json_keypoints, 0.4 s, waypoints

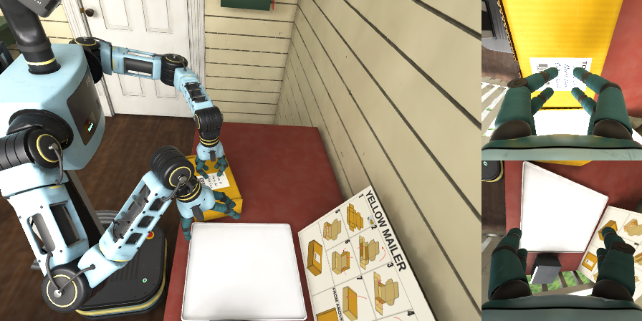R 441 -307 1003, 33 5 -94, 93 16 34, 112, tips 18 -66 131, 19 66 131, -19 67 131, -19 -66 131. L 460 -43 905, 4 1 -100, 99 16 4, 20, tips 18 24 131, 19 -12 129, -19 -21 131, -19 24 132. Base. Camera 418 -695 1594, 15 70 -69, 99 -14 8
{"right": {"points": [400.8, -313.9, 1116.0, 379.4, -317.9, 980.9, 501.7, -297.0, 1025.1], "thumb": [18.3, -66.2, 131.2], "index": [18.6, 66.0, 131.1], "middle": [-18.6, 66.6, 131.0], "ring": [-18.6, -66.3, 131.0]}, "left": {"points": [456.0, -43.8, 1025.0, 480.1, -39.9, 905.8, 440.5, -46.4, 904.4], "thumb": [18.2, 23.9, 131.1], "index": [18.6, -12.4, 129.5], "middle": [-18.6, -21.1, 131.2], "ring": [-18.6, 23.9, 131.8]}, "base": [0.0, 0.0, 0.000]}

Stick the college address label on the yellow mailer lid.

{"right": {"points": [398.5, -312.8, 1116.6, 377.4, -317.0, 981.4, 499.6, -296.0, 1025.9], "thumb": [18.4, -65.7, 131.2], "index": [18.6, 66.5, 131.2], "middle": [-18.6, 66.4, 131.1], "ring": [-18.6, -66.2, 131.1]}, "left": {"points": [422.7, 39.8, 1065.6, 465.7, 46.9, 947.0, 388.1, 34.3, 944.3], "thumb": [18.4, 40.9, 130.9], "index": [18.6, -41.3, 130.7], "middle": [-18.6, -40.8, 131.3], "ring": [-18.6, 41.5, 131.3]}, "base": [-0.3, -0.1, 0.000]}
